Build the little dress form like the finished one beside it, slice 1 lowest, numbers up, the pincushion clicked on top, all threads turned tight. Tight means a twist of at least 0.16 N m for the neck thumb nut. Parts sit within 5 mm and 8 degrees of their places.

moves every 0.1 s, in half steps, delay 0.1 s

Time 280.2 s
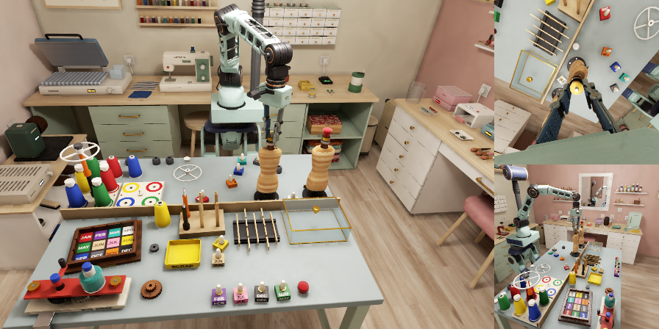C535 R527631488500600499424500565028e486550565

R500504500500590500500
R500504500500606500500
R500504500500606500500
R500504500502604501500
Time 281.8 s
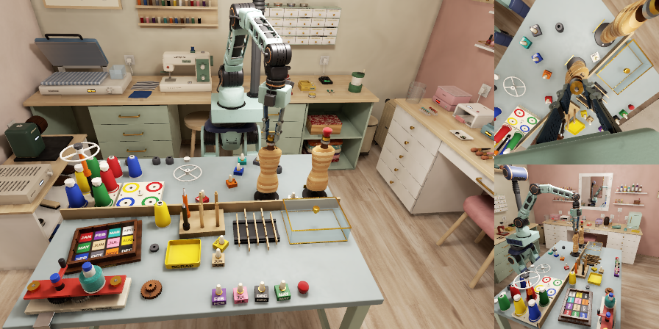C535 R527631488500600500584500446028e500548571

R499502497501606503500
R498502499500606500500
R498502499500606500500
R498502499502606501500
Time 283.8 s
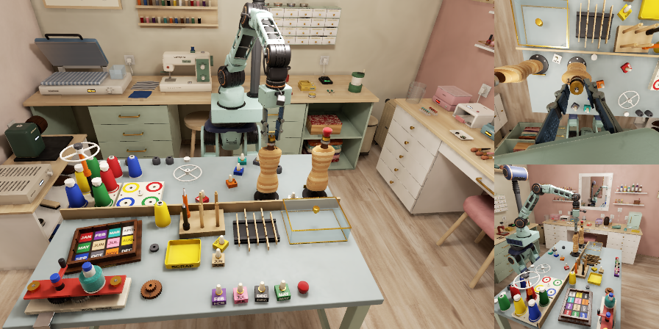C535 R527632488500600500408500460037e511549574

R500502500500432500500
R500500500500406500500
R500500500500394500500
R500500500500392500500
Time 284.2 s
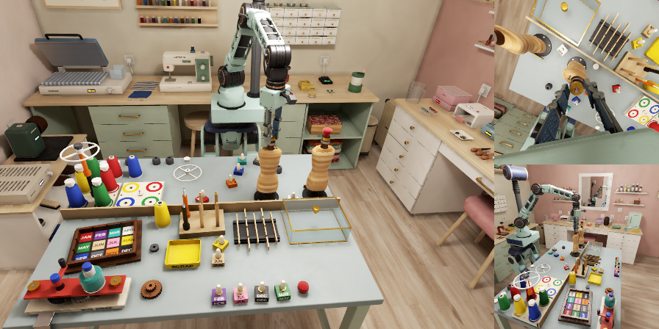C535 R527632488500600500445500417036e509548573

R500500500500394500500
R500500500500390500500
R500500500500392500500
R500500500501392498500
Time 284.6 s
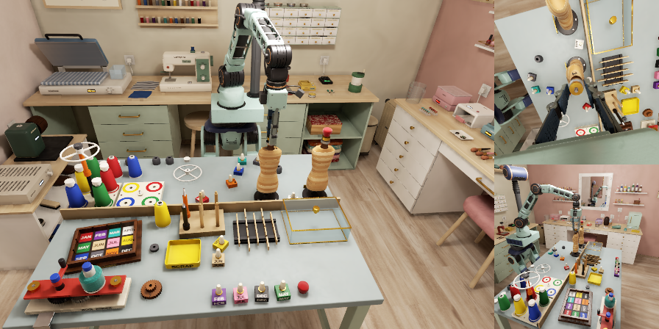C535 R527632488499600500524500403036e505548572

R499500502501392498500
R500500500500392500500
R500500500500392500500
R500500500500392500500e476502492
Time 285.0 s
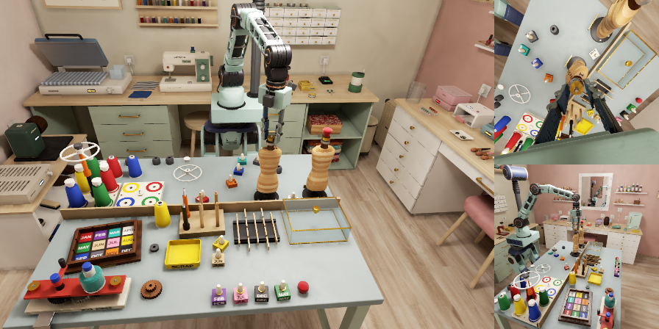C535 R527632488500600500587500451037e501548571

R500500500500392500500
R500500500500390500500
R500500500500394500500
R500500500500390500500
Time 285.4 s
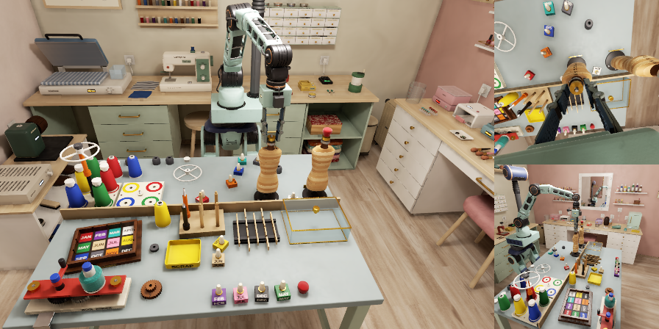C535 R527632488500600500595501530037e497548570

R500500500501390498500
R500500500500390500500
R498500499500392500500
R500500500500392500500
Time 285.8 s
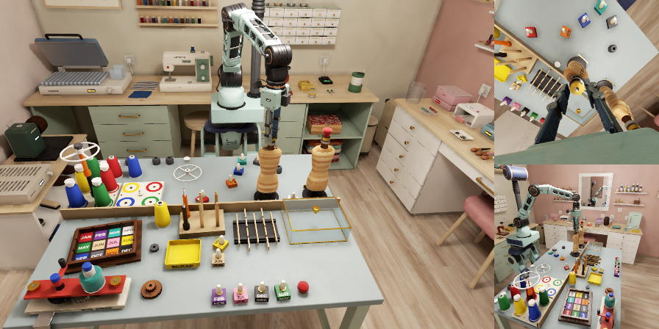C535 R527632488500600500542501591036e493549568

R500500500500394500500
R500500500500392500500
R500500500500392500500
R500500500500390500500
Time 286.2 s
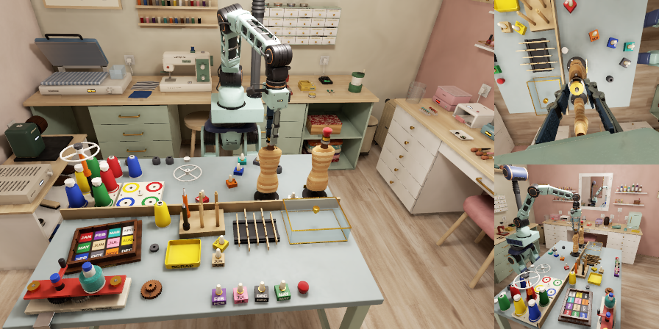C535 R527632488500600500462500593036e489550566

R500500500500394500500
R500500500500400500500
R500500500500438500500
hold
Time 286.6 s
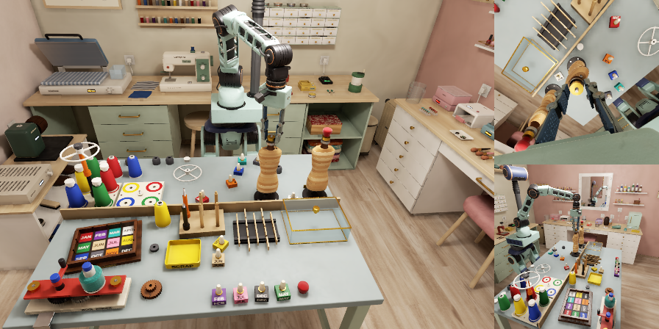C535 R527632488500600500409500542036e485551565

R500500500
R500500500500500500500
hold
R500500500500500500483
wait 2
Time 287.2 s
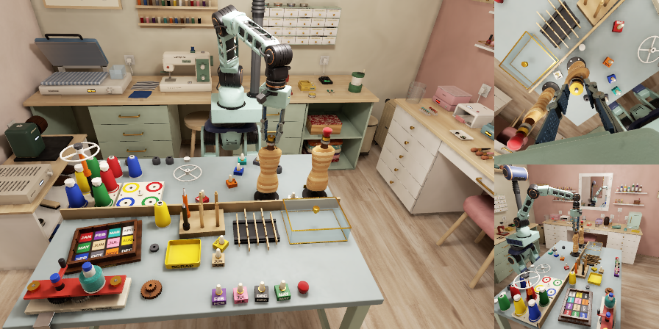C535 R527632488500600500408500538035e484551564

hold
hold
hold
R500500500500508500500
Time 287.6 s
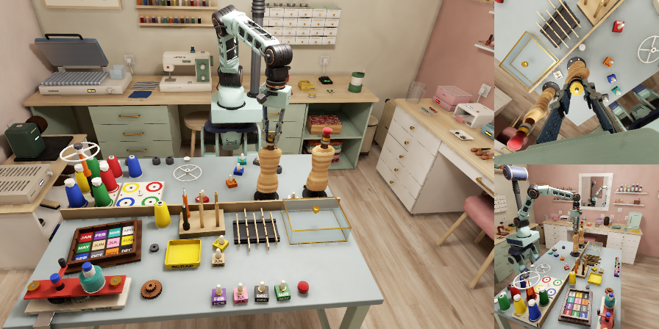C535 R527632488500600500408500538028e484551564

R500500500500544500500
R500500500500582500500
R500500500500598500500
R500500500500602500500
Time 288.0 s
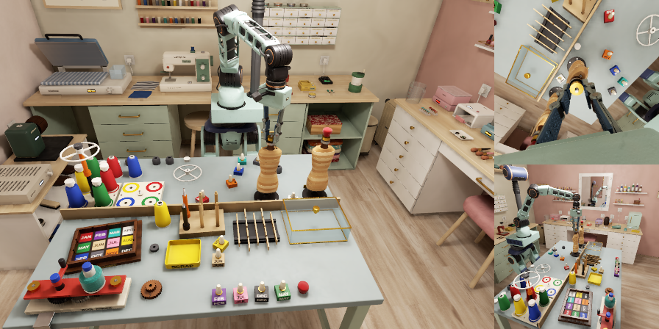C535 R527632488500600500424500566028e486550565

R500500500500604500500
R500500500500604500500
R500500500500606500500
R501500498500604500500e512498503
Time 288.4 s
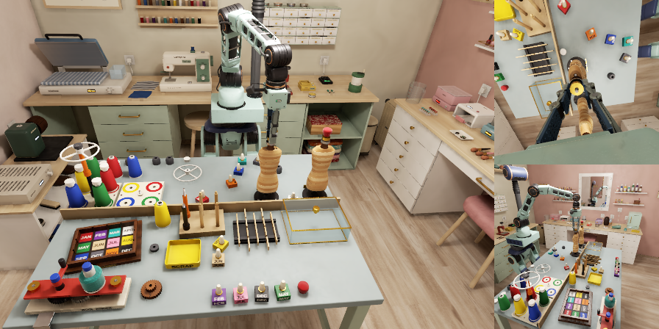C535 R527632488500600500492500600028e490549567

R501500498500602500500
R501500498500604500500
R501500498500606500500
R501500498500604500500
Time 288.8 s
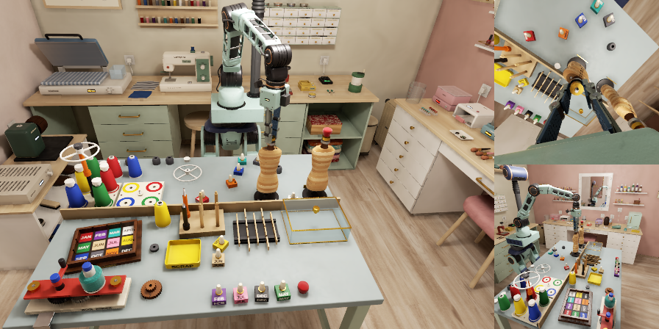C535 R527632488500600500565500576028e493548568

R501500498500602500500
R501500498500602500500
R499500497500604500500
R499500497500602500500
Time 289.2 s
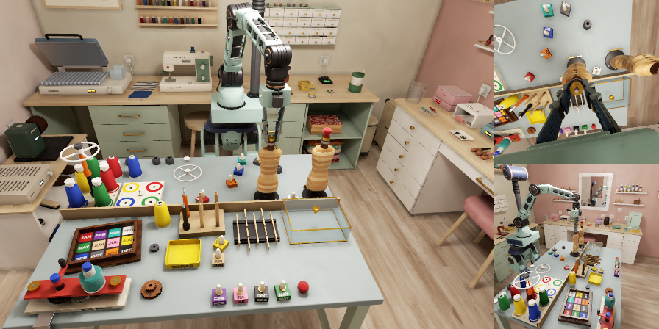C535 R527632488500600500600500507028e497548570

R499500497499604502500
R499500497499604502500
R499500497500602500500
R499500497500602500500
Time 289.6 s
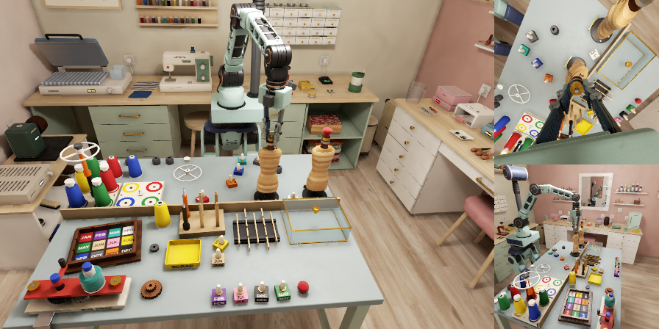C535 R527632488500600500576500435028e501548571

R498500499502602501500
R498500499502602501500
R498500499501604503500
R498500499501604503500
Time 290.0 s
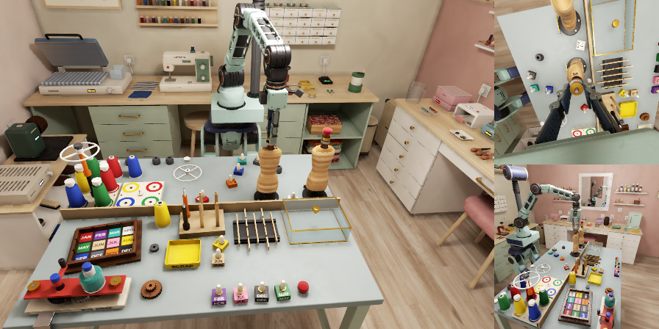C535 R527632488500600500509500400028e505548572

R498500499500602500500
R498500499500602500500
R498500499502604501500
R499500502502594501500
